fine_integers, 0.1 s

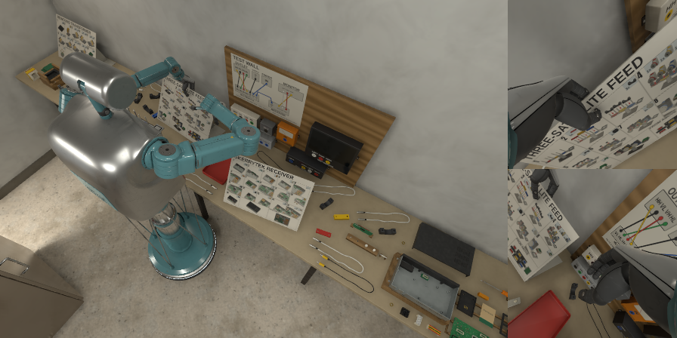R 471 -79 318, -7 -1 -100, 97 24 -6, 35, tips 15 22 125, 21 72 126, 4 72 125. L 578 244 234, -31 2 -95, -95 5 31, 1, tips 17 -41 122, 22 -57 124, 5 -58 124. Base. Camera -265 -771 1418, 45 29 -84, 55 -83 1
47099,-7858,31805,-19083,-24335,691,3483,1521,2210,12456,2109,7188,12558,414,7198,12498,57802,24435,23377,20009,-21156,-3348,112,1702,-4125,12154,2218,-5707,12427,500,-5768,12386,0,0,0

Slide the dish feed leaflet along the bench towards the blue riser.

47180,-7786,31921,-19116,-24390,684,3531,1473,2139,12379,2107,7149,12486,415,7216,12504,57760,24329,23385,19993,-21158,-3334,1079,1702,-3325,12254,2218,-6307,12427,500,-6368,12386,-9,0,0
